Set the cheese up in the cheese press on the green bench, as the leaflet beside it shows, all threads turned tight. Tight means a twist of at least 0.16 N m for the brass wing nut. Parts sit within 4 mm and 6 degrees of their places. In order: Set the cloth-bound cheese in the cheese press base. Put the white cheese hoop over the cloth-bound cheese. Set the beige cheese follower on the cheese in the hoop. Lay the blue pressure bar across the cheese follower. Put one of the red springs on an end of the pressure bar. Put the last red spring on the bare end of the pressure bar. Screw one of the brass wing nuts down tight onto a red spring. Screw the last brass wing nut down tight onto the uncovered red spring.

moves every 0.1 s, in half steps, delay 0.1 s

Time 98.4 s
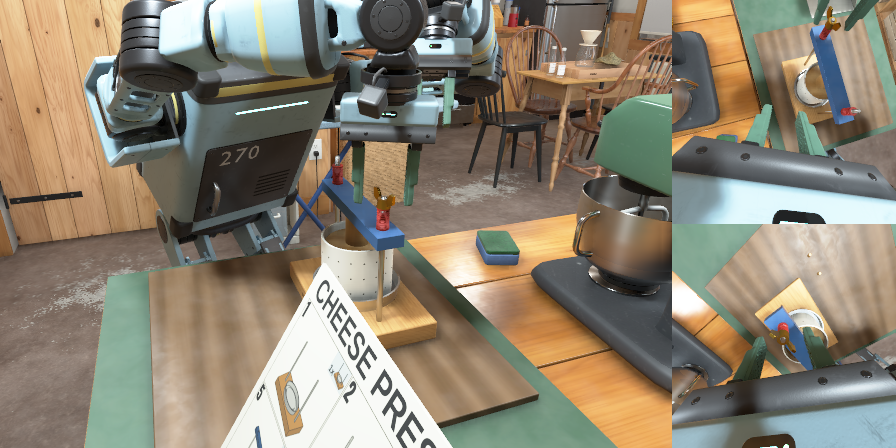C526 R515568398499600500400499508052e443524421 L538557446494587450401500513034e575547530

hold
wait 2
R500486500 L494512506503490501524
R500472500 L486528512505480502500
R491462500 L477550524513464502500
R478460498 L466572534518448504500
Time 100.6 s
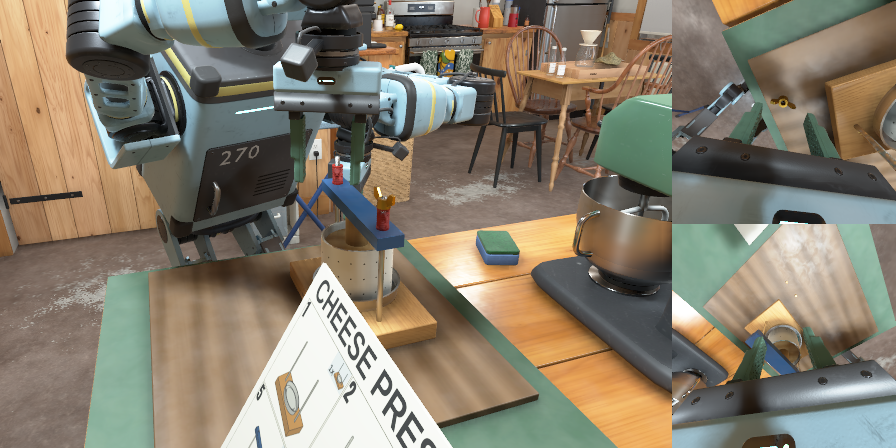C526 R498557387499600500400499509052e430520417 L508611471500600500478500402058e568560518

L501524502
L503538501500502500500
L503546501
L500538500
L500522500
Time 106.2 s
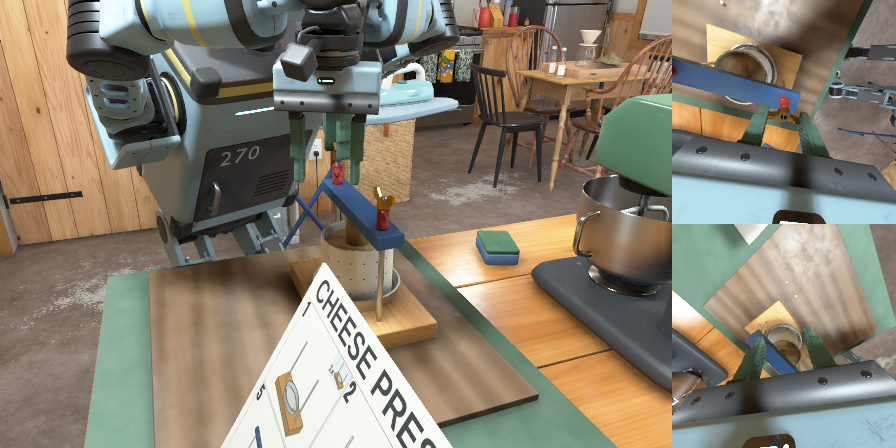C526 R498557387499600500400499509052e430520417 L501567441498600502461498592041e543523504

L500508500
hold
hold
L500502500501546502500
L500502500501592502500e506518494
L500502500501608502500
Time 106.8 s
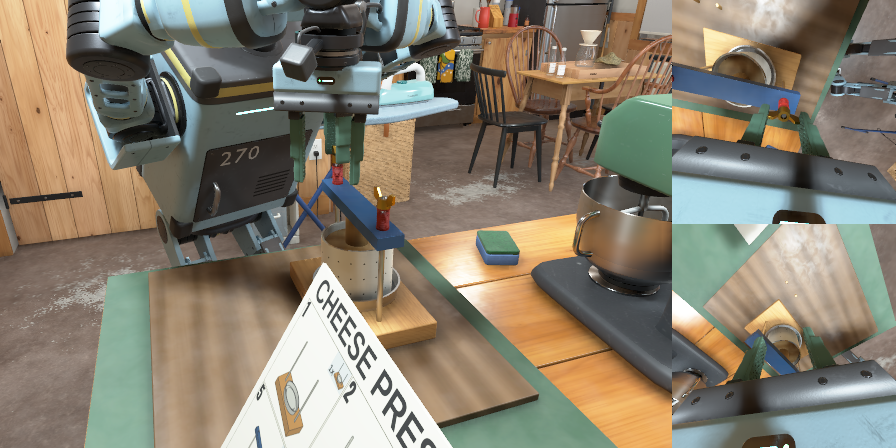C526 R498557387499600500400499509052e430520417 L501568441498600502475498597041e544525504

L500502500501610502500e503518494
L499502498501608502500
L499502498501608502500
L499502498499608503500e503518494
L499502498498608501500
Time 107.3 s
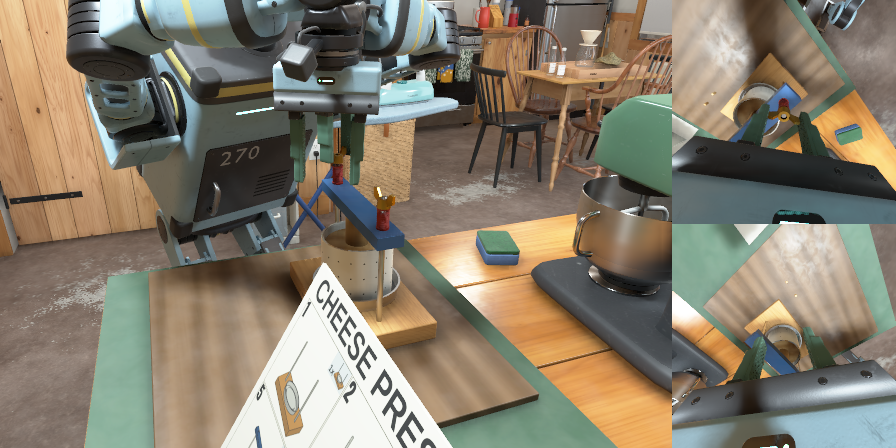C526 R498557387499600500400499509052e430520417 L501568442498600502570500571041e544530502

L499502498498608501500
L499500498499610503500e502514495
L498500496499610503500
L498500496499608503500
L496500497499608503500e501510497
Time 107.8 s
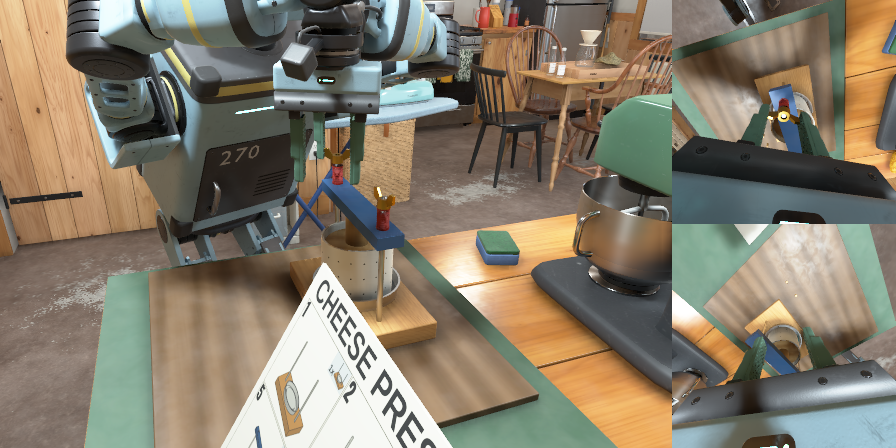C526 R498557387499600500400499509052e430520417 L501568442499600502597501476041e545534500

L496500497502608504500e500492504
L496500497502608504500
L497500499501608502500e499504498
L497500499501610502500e499504498
L497500499501610502500e499492503
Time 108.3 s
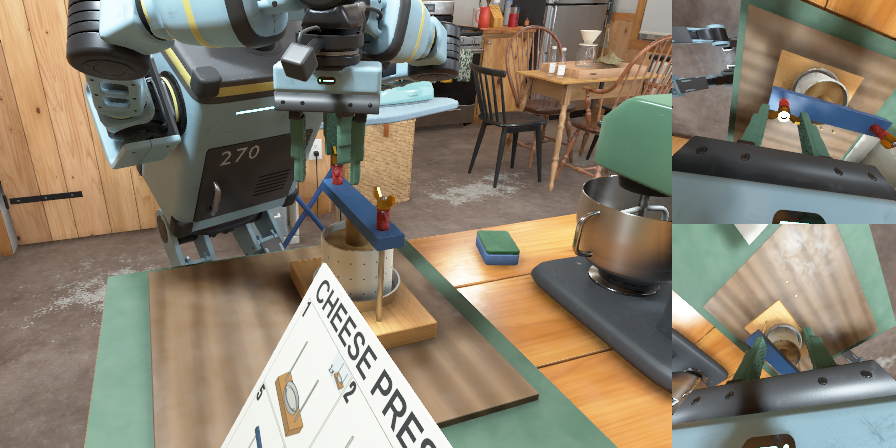C526 R498557387499600500400499509052e430520417 L501568442499600501529502404041e545535500

L497500499501608502500
L497500499501608502500e497506495
L497500499501610502500e499504498
L497500499501608502500e499492503
L497500499501608502500
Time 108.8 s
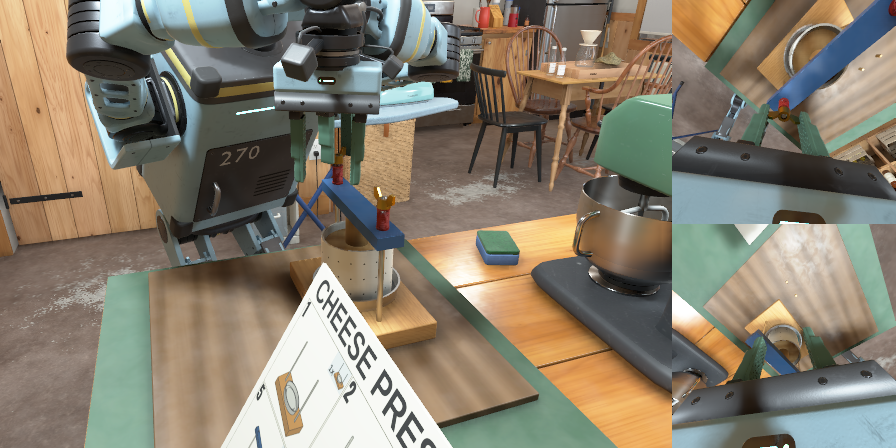C526 R498557387499600500400499509052e430520417 L501569441498600502432500426041e545535500

L497500499499608503500e501508497
L497498499499610503500
L497498499498602501500
L497498499499562503500e499502498
L497498499501522502500
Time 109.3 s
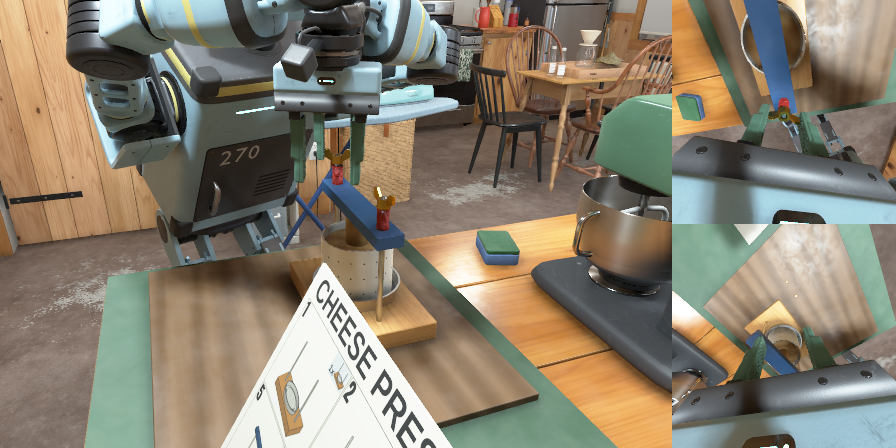C526 R498557387499600500400499509052e430520417 L501569441499600502402498518041e545537499

hold
hold
L497498499498498501512
hold
L500500500
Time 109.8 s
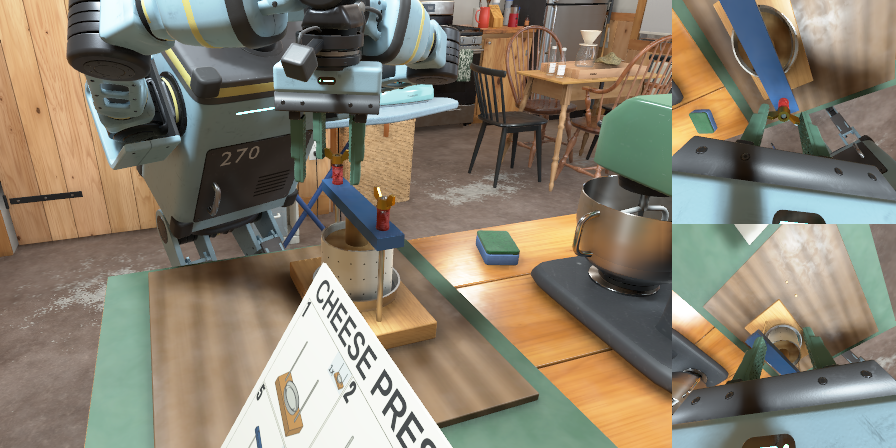C526 R498557387499600500400499509052e430520417 L501568441498600502404498528049e545536499

hold
L503500501501492502500
L500500500500458500500e500474509
L500500500502420499500
L501498502502402499500e498476508
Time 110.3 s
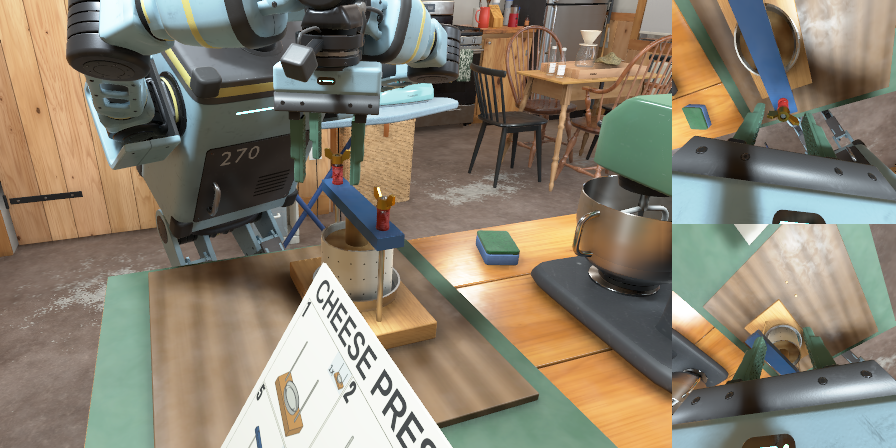C526 R498557387499600500400499509052e430520417 L501569441498600502401498514053e545534500

L500502500500398500500
L500500500499398498500e499482507
L500500500501400497500
L500498500500400500500e497480506
L500500500500398500500
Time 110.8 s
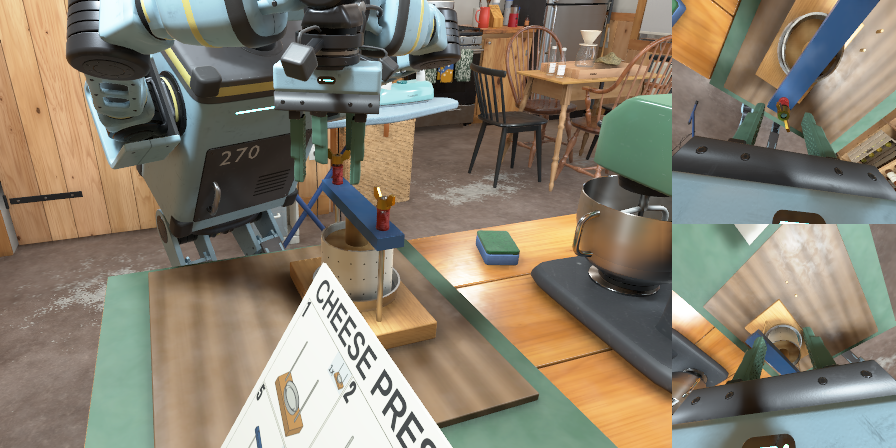C526 R498557387499600500400499509052e430520417 L501568441498600502431500427053e544529502

L503500501500398500500
L500500500500400500500e495478507
L500500500502400499500
L500500500501400497500
L500500500499400498500
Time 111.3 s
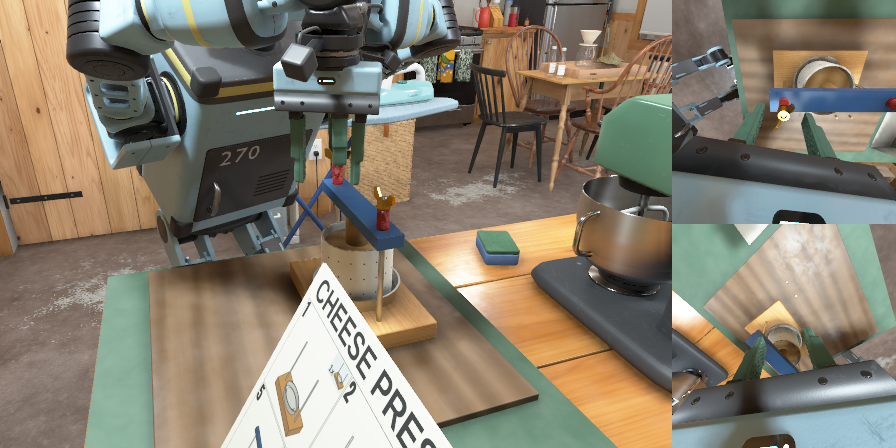C526 R498557387499600500400499509052e430520417 L501568441498600502521502402053e543524504

L500500500500398500500
L500500500500398500500
L500500500502400499500e490478507
L500500500502400499500
L500500500499398498500
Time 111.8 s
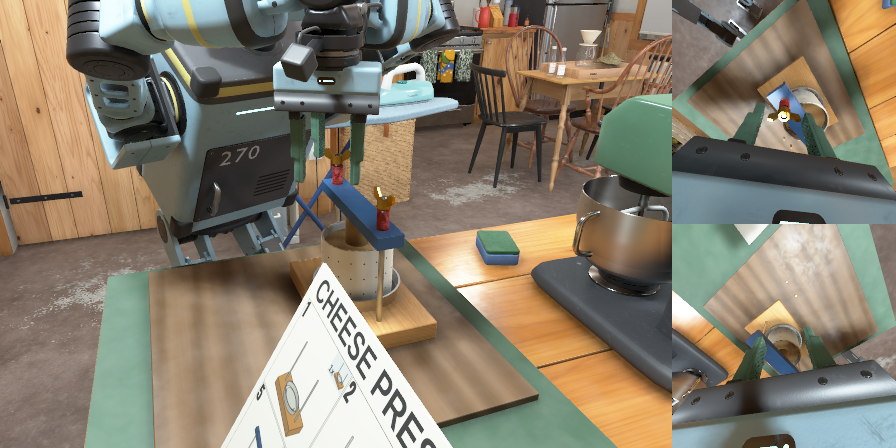C526 R498557387499600500400499509052e430520417 L501569441498600502592503461053e542519505

L500500500499398498500e490476510
L503498501500400500500
L500500500500400500500e487476509
L500502500500400500500
L500500500499400498500e498498501
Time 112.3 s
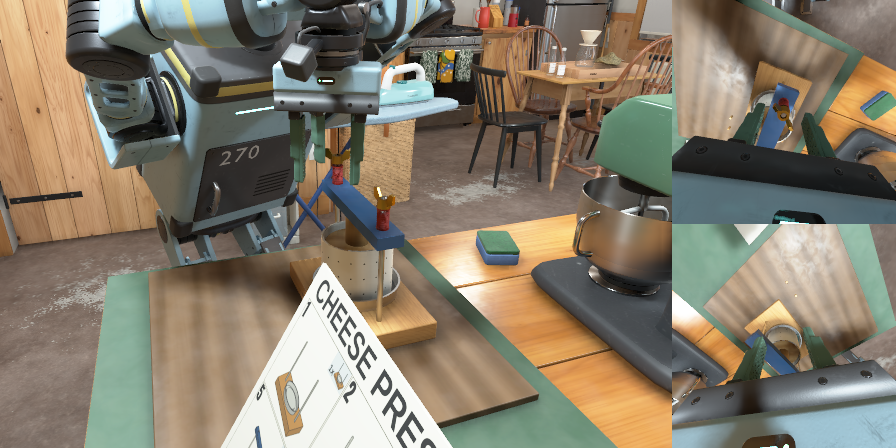C526 R498557387499600500400499509052e430520417 L501569441498600502584501554053e539513508

L500500500500398500500
L500500500500398500500e502502499
L500498500501404497500
L500500500502428499500e501504497
L500502500500454500500e509512495
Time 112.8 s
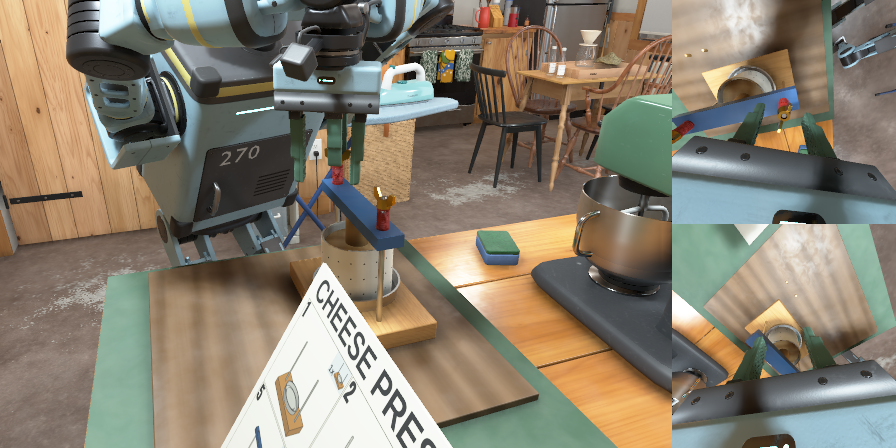C526 R498557387499600500400499509052e430520417 L501568441498600502505498600053e538512508

L502502499500476500500
L500500500
hold
L498500501500502500460
L500500500500502500460
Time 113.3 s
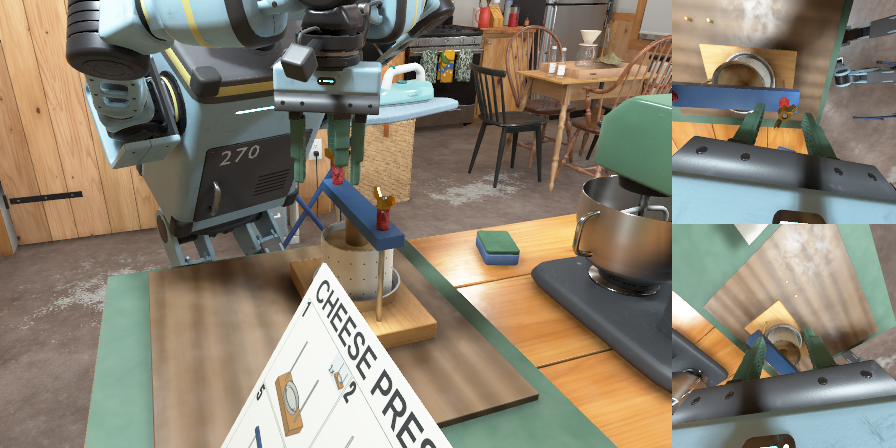C526 R498557387499600500400499509052e430520417 L501569441498600502482497598053e539513507

L500500500500500500460
L500500500500500500464
hold
hold
L500500500500506500500
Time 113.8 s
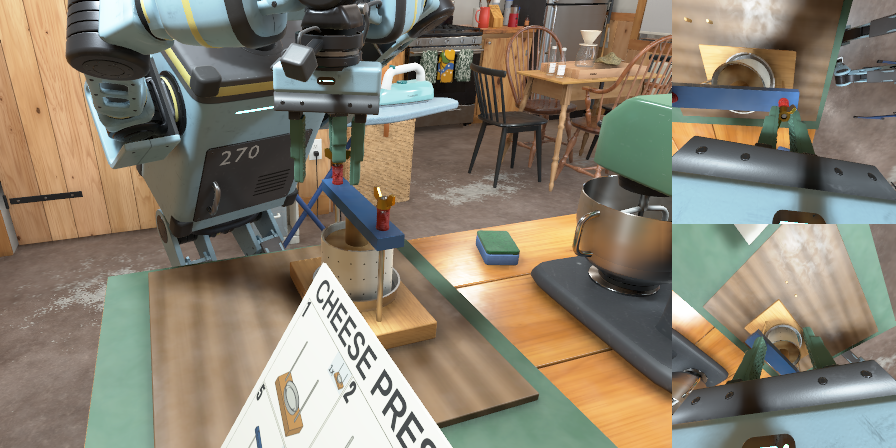C526 R498557387499600500400499509052e430520417 L501569441498600502483497599015e539514507

L500500500498544501500
L500500500498584501500
R500500500 L500500500501602502500e511524492
L500500500501606502500
L500500500501606502500
